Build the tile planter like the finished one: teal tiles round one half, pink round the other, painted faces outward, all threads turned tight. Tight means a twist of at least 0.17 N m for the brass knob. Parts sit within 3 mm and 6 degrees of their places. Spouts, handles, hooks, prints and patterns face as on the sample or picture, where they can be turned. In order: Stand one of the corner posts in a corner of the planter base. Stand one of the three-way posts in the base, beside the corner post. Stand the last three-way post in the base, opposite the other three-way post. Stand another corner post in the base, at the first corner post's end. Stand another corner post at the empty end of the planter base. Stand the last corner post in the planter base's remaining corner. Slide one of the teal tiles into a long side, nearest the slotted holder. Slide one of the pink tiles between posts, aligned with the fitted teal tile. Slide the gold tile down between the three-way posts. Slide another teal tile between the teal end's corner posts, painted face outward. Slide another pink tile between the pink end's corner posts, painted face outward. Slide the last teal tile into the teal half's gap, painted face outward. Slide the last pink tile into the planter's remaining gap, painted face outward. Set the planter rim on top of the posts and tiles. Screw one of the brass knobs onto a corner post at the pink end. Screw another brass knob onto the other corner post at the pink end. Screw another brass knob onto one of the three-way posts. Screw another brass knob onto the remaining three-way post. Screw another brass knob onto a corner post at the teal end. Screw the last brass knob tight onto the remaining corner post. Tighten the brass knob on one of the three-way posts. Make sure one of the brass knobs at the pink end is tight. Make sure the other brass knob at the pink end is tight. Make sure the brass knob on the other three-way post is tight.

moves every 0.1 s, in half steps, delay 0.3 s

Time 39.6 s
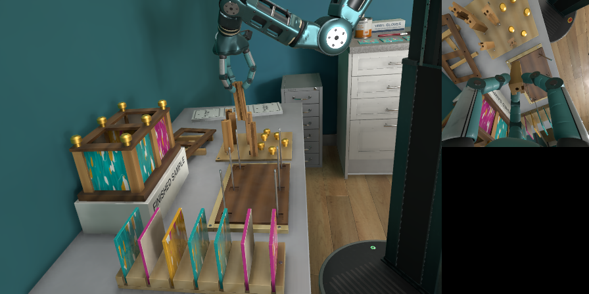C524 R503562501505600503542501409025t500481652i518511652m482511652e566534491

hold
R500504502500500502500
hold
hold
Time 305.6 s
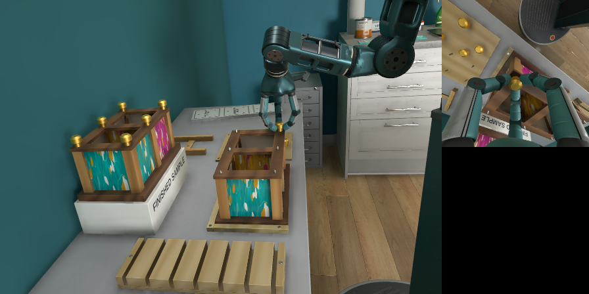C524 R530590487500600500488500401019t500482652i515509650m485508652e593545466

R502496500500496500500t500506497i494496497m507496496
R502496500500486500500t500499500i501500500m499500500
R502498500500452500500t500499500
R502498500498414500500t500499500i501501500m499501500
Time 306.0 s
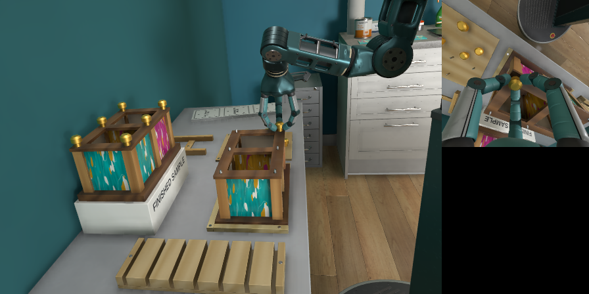C524 R530590487500600500486500401019t500482652i515509650m485508652e592545466

R502500500498392500500t500498500i501501500m499501500
R502500500500384500500t500503499i498499500m505497498
R500500500500382502500t500512495i487493494m517490491
R498500500500398502500t500520490i477487486m526485483
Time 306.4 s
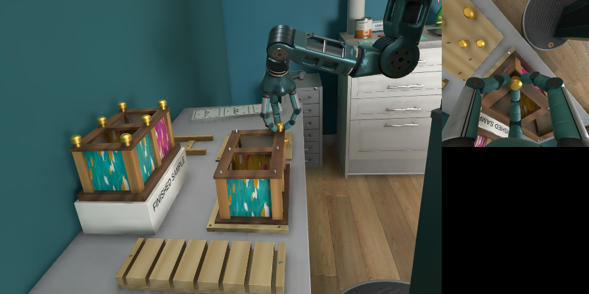C524 R530589487500600499518499402023t500480652i517510651m483510653e597546466

R500500500500476502500t500522488i476486484m528484480
R500498500500560502500t500518491i479488487m525486484
R500498500500606500500t500514493i485491491m520489488
R500498500502616500500
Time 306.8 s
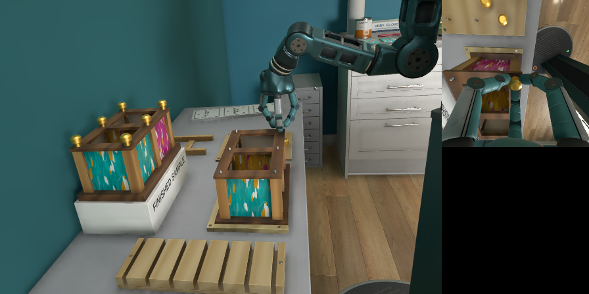C524 R530589487501600500582499443019t500482651i515509650m485509652e607547466

R500498500502618500500
R500498500502610500500
R500498502500572500500
Rt500515492i483490490m521488487
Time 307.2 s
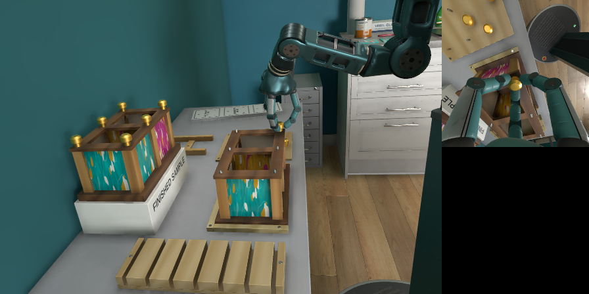C524 R530589487500600499538499407019t500482651i515509650m485509652e601546466

R500498502500506500500t500518491i481489488m524486485
Rt500520490i478487486m526485482
Rt500521489i477487485m527484481
Rt500516492i482490489m521488487
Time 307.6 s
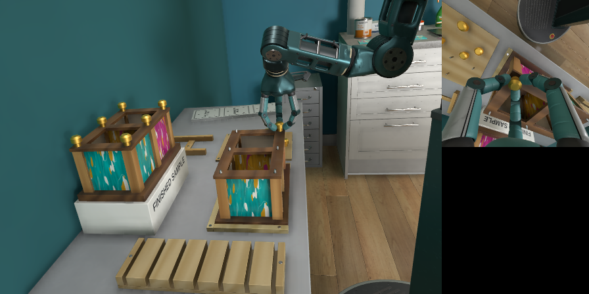C524 R530589487500600500486500401019t500482651i515509650m485509652e593545466

R500498502500496500500t500505498i494496497m508496497
R500498502500488500500t500499500i501500500m499500500
R500498500500452500500t500499500
R500500500498414500500t500498500i501501500m499501500
R502500500498392500500i501501500m499501500
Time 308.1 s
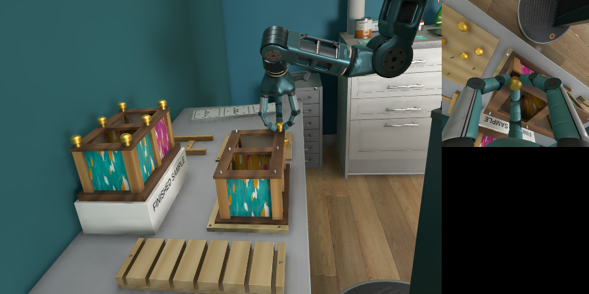C524 R530589487500600500487500401019t500482651i515509650m485509652e592545466

R502500500500386500500t500502499i498499500m504498498
R502500500500384502500t500512495i487493494m516491492
R500500500500398502500t500520491i477487487m525485484
R500500502500474502500t500521489i476486484m527484481
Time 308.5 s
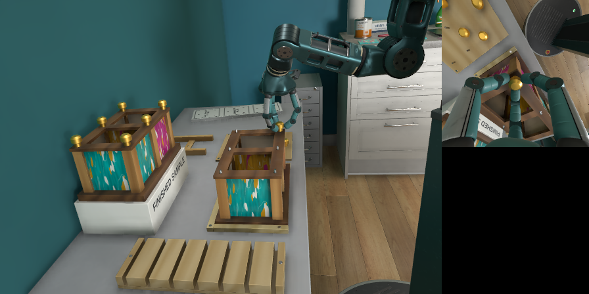C524 R530589487501600499537499407024t500479652i518510651m483510652e600546466

R500500500500560502500
R500500500500608500500m526485482
R500500502500618500500
R500500502500618500500
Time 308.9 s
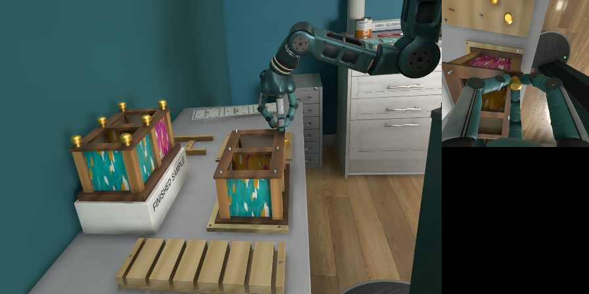C524 R530589487501600500582499443019t500482651i515509650m485509651e607547466

R500498500502610500500
R500498502502572498500
R502498502500530498500
hold
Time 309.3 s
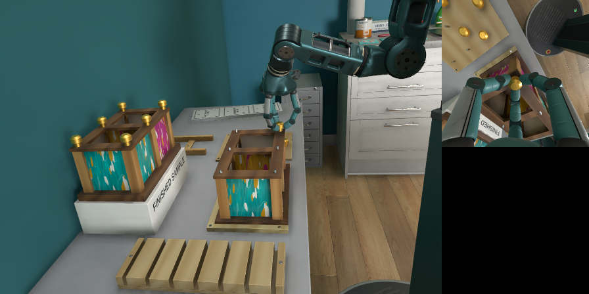C524 R530589487500600499518499402019t500482651i515509650m485509651e598546466

hold
R502498500500498500500t500515493i482489489m520488488
R502498500500488500500t500505498i493496497m507496497
R502500500498454500500t500499500i501500500m499500500
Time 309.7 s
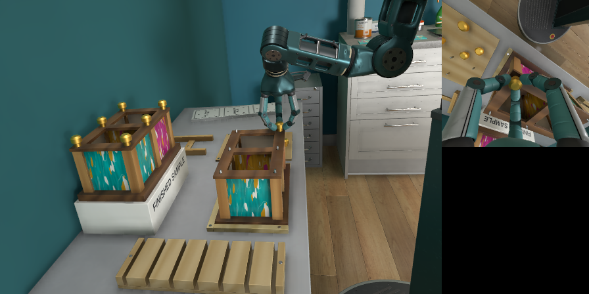C524 R530589487500600500487500401019t500482651i515509650m485509651e592545466

R502500500498416500500t500499500
R502500500500392500500t500498500i501501500m499501500
R500500500500384502500t500501500i498499500m504498499
R500500500500384502500t500511496i487493494m515491492
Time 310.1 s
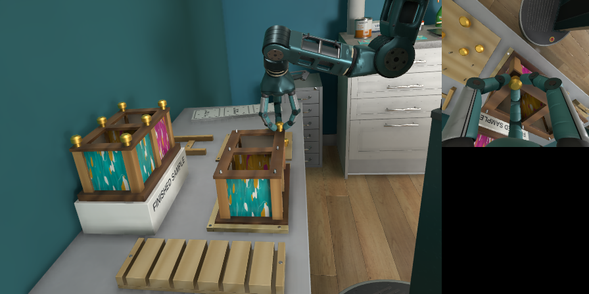C524 R530589487500600500500500400021t500481651i516509651m484509652e595545466

R500500500500398502500t500519490i477487486m525485484
R500500500500474502500t500521488i475486483m527484481
R500498500500558502500t500521489
R498498500500606500500i477487484m526485482
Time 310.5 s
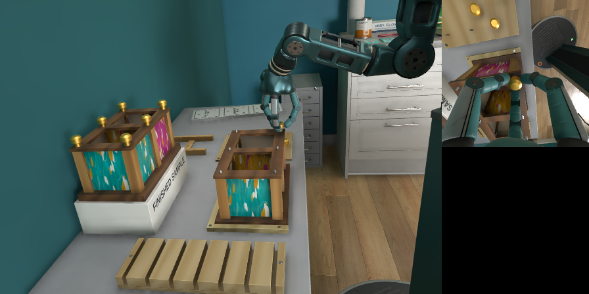C524 R530589487501600499571499430021t500480652i516509651m484509652e606547466

R498498500500618500500t500518491i479488487m524486485
R500498502502620500500t500521489i477487484m525485482
R500498502502612500500
R499498504502574500500
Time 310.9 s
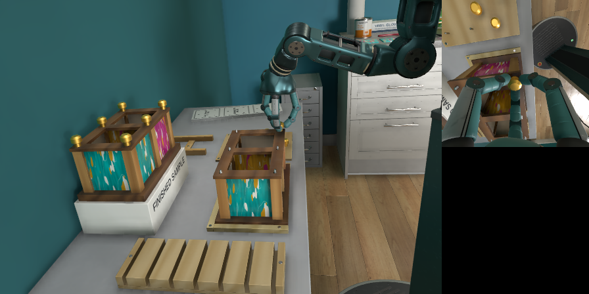C524 R530589487501600499557499418018t500481651i514508650m485508651e604547466

Rm525485483
hold
Rt500519489i475485483
Rt500515492i481489488m520488487
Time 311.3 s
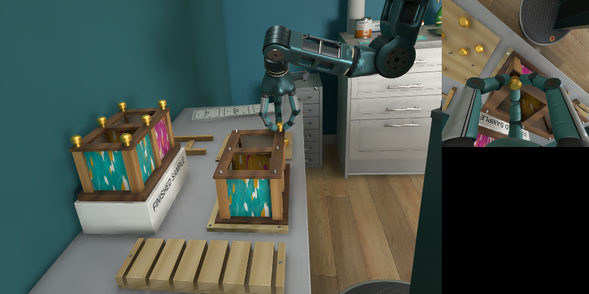C524 R530589487500600500489500401018t500482651i515509650m486508651e593545466

R500498500500500500500t500505498i493496497m507496497
R500498500500498500500t500499500i501500500m499500500
R500500500500496500500t500499500i501501500
R500498500498494500500t500498500i501501500m499500500
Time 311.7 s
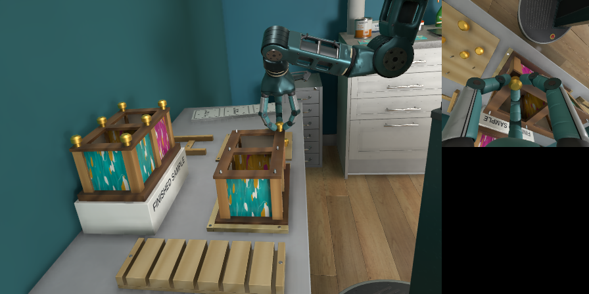C524 R530589487500600500487500401019t500482651i515509650m485509651e593545466

R500488500t500498500i501501500m499501500
R502476502500498500500t500497500i503502500m498501500
R501464514500494500500m498501499
R504462533500488502500m497502500
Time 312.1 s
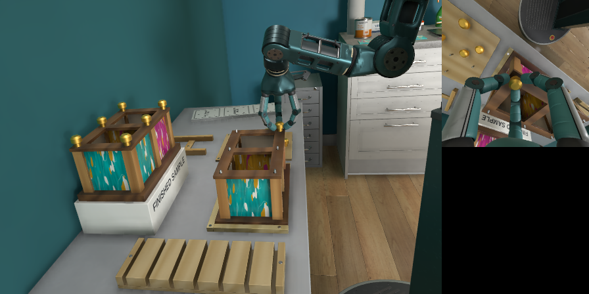C524 R530589487500600499491499400024t500479651i518510651m483510652e593545466

R507486560498480502500t500495501i505503501m494503501
R514520582498476500500t500495501m494503501
R518546589500474498500t500495500
R519556585502474498500t500497500i502501501
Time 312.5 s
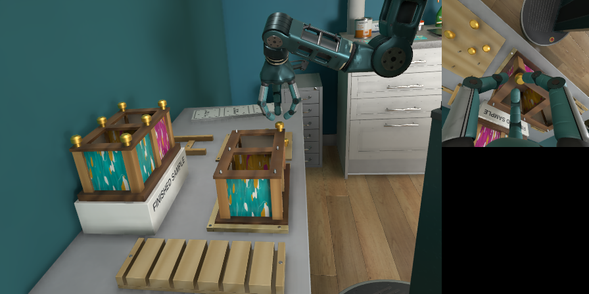C524 R531582492499600499497499400030t500477652i520512651m480511652e593545467

R520562581502474498500
R521566577502474500500
R521570573502474500500
R520570569502474500500
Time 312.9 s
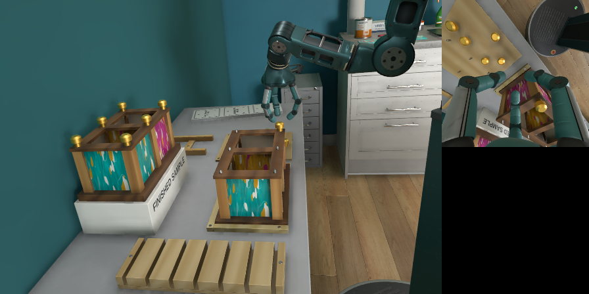C524 R534591510501600498515498401041t500471652i524514652m475514653e597546470

R518568560502476500500
R512562545502478502500
R508546526502486502500
R503530509
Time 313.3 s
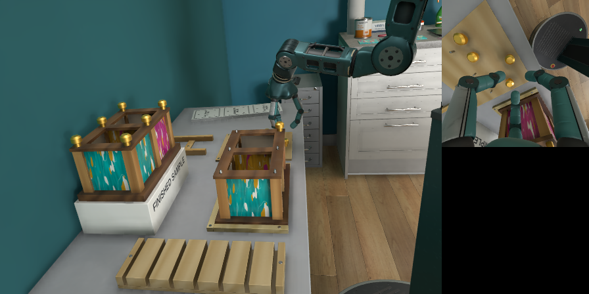C524 R538605525501600499533498406041t500471652i525514653m475514653e599546472

R500514500
hold
hold
hold
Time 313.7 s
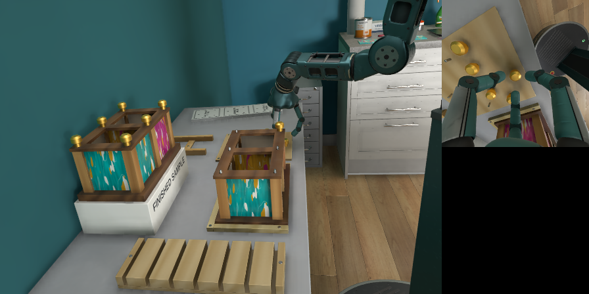C524 R540614529501600499541499409041t500471652i525514653m475514653e598546474

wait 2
R502506502
R502512502502500502500t500502500i497498500m503498500
R502522502t500504500i495497500m505497500
R502528500
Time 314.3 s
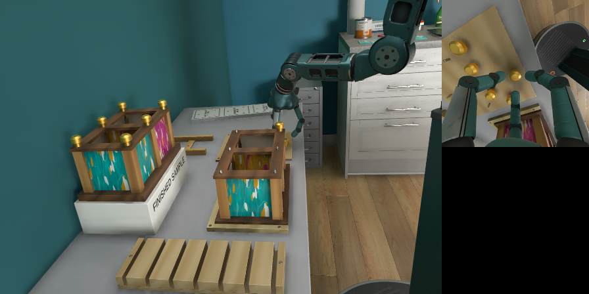C524 R540614529500600500541500409041t500471652i525514653m475514653e598546474

R500526502t500504501i495497500m505497500
R498518500t500504501i495497500m505497500
R498508500t500505500i495497500m505497500
R500502500t500506500i495497500m505497500
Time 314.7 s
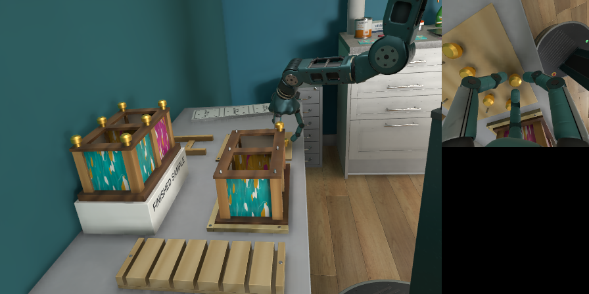C524 R540619530499600500541500409032t500475652i521512653m479512653e598546474

Rt500506500i499500500m505497500
Rt500501500i498499499m502499499
Rt500504497i493496496m507496496
Rt500507496i488493494m510494494
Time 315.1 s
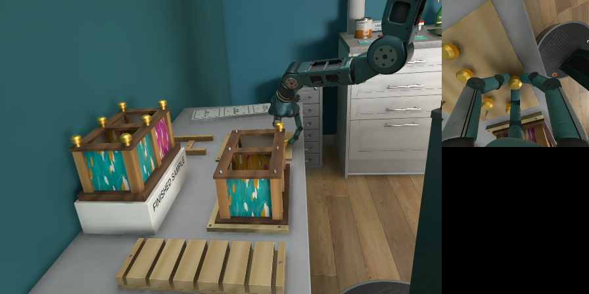C524 R540620530499600500541501409022t500480653i516509653m484510653e598545475

Ri490495495m509495495
R500490500t500506498i491495496
R498478498500498500500t500506497
R486458487500492498500m509495496
